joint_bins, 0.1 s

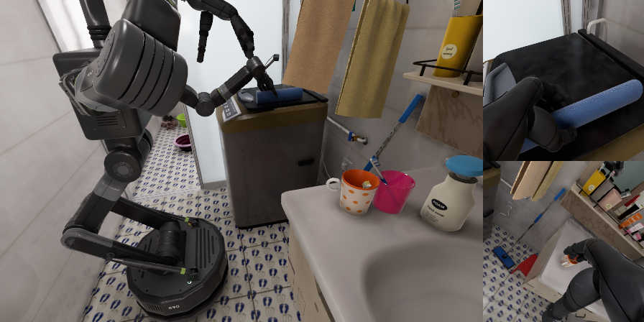R joints 107 55 -49 124 -89 115 -115, 356 -227 1197, 0 1 -100, 100 0 0, 96, tips 15 -12 123, 21 106 124, 4 106 125, -13 107 122, -28 104 102. L joints 49 11 -9 80 -21 -95 90, 651 343 931, 50 -4 -87, -9 -100 0, 33, tips 16 -21 124, 21 -68 125, 4 -69 124, -13 -68 121, -28 -67 109. Torso joints 272. Camera 308 -815 1251, 9 85 -52, 98 -16 -8

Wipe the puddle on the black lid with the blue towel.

128 128 128 128 128 128 128 255 128 128 128 128 128 128 128 128 128 128 128 128 128 128 128 129 131 130 125 131 131 126 47 128 128 128 128 128 128 128 128 128 128 128 128 128 128 128 128
